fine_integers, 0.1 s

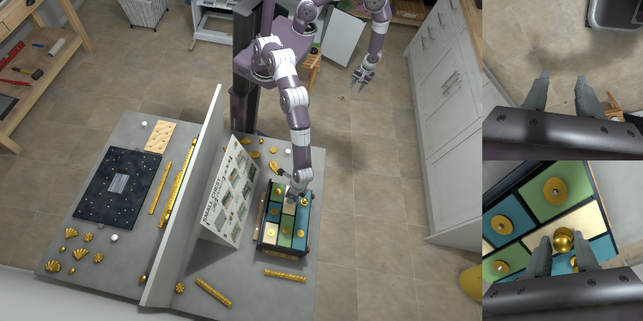R 449 -528 133, 1 -1 -100, -7 100 -1, 36. L 422 248 150, 0 0 -100, -99 10 0, 41. Base. Camera 492 -1040 1255, -26 42 -87, 82 57 3
44941,-52821,13305,-1023,31336,-189,3575,42246,24799,15038,21032,-23308,0,4113,0,0,0

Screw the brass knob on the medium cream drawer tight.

44944,-52817,13372,-8437,30176,-143,3575,42264,24801,15032,21035,-23313,2,4113,11,-4,1
